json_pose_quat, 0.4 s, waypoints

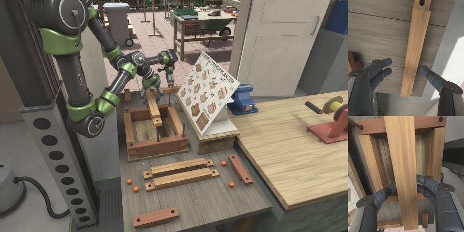R 355 1 1047, -3 -1 -100, -100 0 3, 31, tips 0 -23 144, 12 25 147, -12 25 146. L 553 449 909, 3 -1 -100, -4 100 -1, 59, tips 0 39 146, 12 -37 147, -12 -38 147. Base. Camera 230 -921 1626, 21 78 -59, 97 -25 1
{"right": {"position": [0.355, 0.001, 1.047], "rotation": [0.012, 0.707, -0.707, -0.007], "gripper": 0.031, "thumb": [0.000, -0.023, 0.144], "index": [0.012, 0.025, 0.147], "middle": [-0.012, 0.025, 0.146]}, "left": {"position": [0.553, 0.449, 0.909], "rotation": [0.014, -0.021, 1.000, -0.007], "gripper": 0.059, "thumb": [0.000, 0.039, 0.146], "index": [0.012, -0.037, 0.147], "middle": [-0.012, -0.038, 0.147]}, "base": [0.000, 0.000, 0.000]}

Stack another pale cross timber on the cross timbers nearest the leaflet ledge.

{"right": {"position": [0.355, 0.002, 1.048], "rotation": [0.009, 0.706, -0.708, -0.011], "gripper": 0.017, "thumb": [0.000, 0.008, 0.130], "index": [0.012, -0.004, 0.135], "middle": [-0.012, -0.003, 0.135]}, "left": {"position": [0.568, 0.467, 0.888], "rotation": [-0.001, -0.002, 1.000, 0.000], "gripper": 0.060, "index": [0.012, -0.038, 0.147], "middle": [-0.012, -0.039, 0.147]}}
